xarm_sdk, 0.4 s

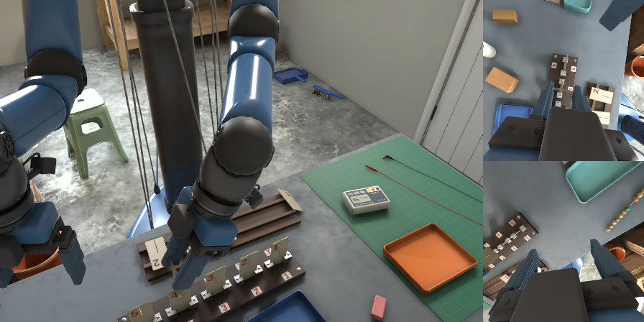R 619 -305 965, 2 0 -100, -26 -97 0, 94. L 662 -117 948, 9 -49 -87, -98 -19 0, 35. Camera 1000 -130 1436, -73 24 -64, 31 95 1
right.set_servo_cartesian([619.4, -304.7, 964.9, -179.8, -1.3, -15.2])
right.set_gripper_position(850)
left.set_servo_cartesian([661.9, -116.8, 948.3, 180.0, -29.8, -79.2])
left.set_gripper_position(320)

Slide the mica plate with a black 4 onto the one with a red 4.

right.set_servo_cartesian([619.5, -304.6, 964.8, -179.8, -1.3, -15.2])
left.set_servo_cartesian([661.9, -116.6, 939.1, 180.1, -29.7, -79.3])
left.set_gripper_position(231)
